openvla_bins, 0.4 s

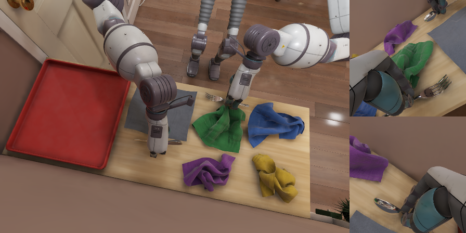R -51 103 726, -3 29 96, -16 94 -29, 0, tips 22 48 153, 30 66 154, 5 67 154. L 223 -75 793, -3 28 96, 19 -94 28, 0, tips 21 -53 152, 30 -68 154, 6 -68 154. Base. Camera 765, 3 -29 -96

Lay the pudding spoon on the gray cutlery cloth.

128 126 124 128 128 128 0 128 128 128 128 128 128 128 128 128 128 127 124 128 128 128 1 128 125 127 128 130 127 128 130 127 128 128 128
